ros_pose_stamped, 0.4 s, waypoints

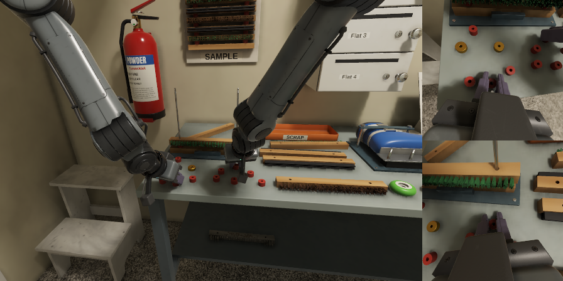R 142 -121 20, 64 17 -75, 26 -97 0, 20. L 27 56 20, 65 -17 -74, -26 -97 0, 20. Base. Camera -514 -140 402, 90 14 -41, 14 -99 -3
right_pose: {position: {x: 0.1421, y: -0.1212, z: 0.0202}, orientation: {x: -0.926, y: -0.123, z: -0.354, w: 0.046}}
right_gripper: {position: 0.0196}
left_pose: {position: {x: 0.0271, y: 0.0561, z: 0.0202}, orientation: {x: 0.925, y: -0.121, z: 0.356, w: 0.045}}
left_gripper: {position: 0.0198}
base: {forward: 0.0000, left: 0.0000, turn_left: 0.000}

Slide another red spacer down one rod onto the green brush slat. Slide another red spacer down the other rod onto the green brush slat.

right_pose: {position: {x: 0.1544, y: -0.1202, z: 0.0847}, orientation: {x: -0.925, y: -0.127, z: -0.354, w: 0.047}}
right_gripper: {position: 0.0098}
left_pose: {position: {x: 0.0516, y: 0.0613, z: 0.0789}, orientation: {x: 0.926, y: -0.121, z: 0.356, w: 0.045}}
left_gripper: {position: 0.0117}
